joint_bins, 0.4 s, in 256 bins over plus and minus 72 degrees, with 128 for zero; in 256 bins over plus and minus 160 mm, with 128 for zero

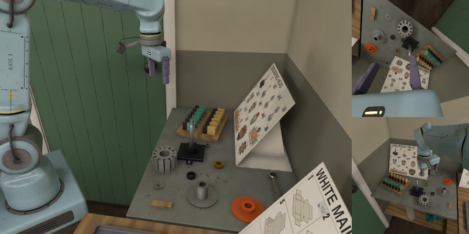R joints 11 7 4 99 -26 88 -32, 468 -51 344, 0 0 -100, 0 100 0, 72. Torso joints 480. Camera 99 -745 606, 48 74 -47, 83 -55 -1

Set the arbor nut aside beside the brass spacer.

128 128 128 128 128 128 128 255 128
